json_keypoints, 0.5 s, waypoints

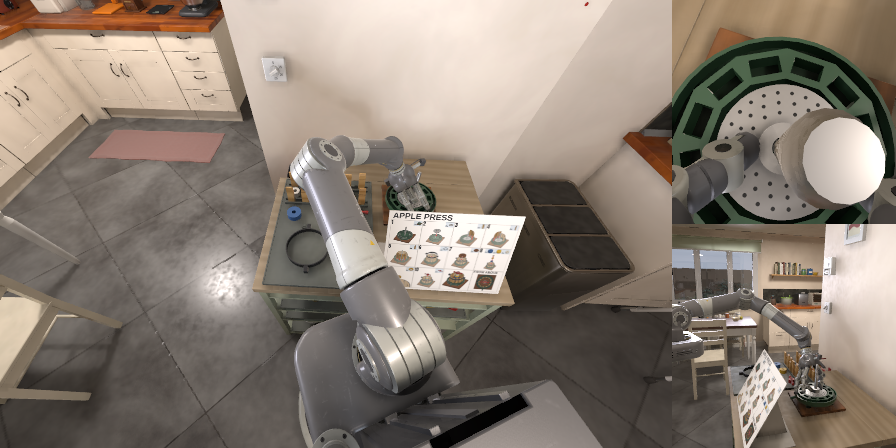R 596 -421 87, -11 -49 -86, -99 15 4, 34, tips 0 -30 175, 30 94 176, 0 27 178, -30 100 174. Base. Camera 9 132 907, 55 -20 -81, -34 -94 0
{"arm": {"points": [608.9, -361.4, 190.6, 622.7, -424.7, 86.0, 569.3, -416.8, 88.1], "thumb": [0.0, -30.5, 175.2], "index": [30.3, 94.1, 175.9], "middle": [0.0, 26.9, 177.8], "ring": [-30.3, 100.3, 173.9]}, "base": [0.0, 0.0, 0.000]}

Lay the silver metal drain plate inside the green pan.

{"arm": {"points": [608.7, -361.2, 190.8, 629.2, -425.6, 86.1, 562.9, -415.8, 88.6], "thumb": [0.0, -35.8, 175.3], "index": [30.3, 108.6, 168.4], "middle": [0.0, 34.7, 177.8], "ring": [-30.3, 112.2, 166.4]}}
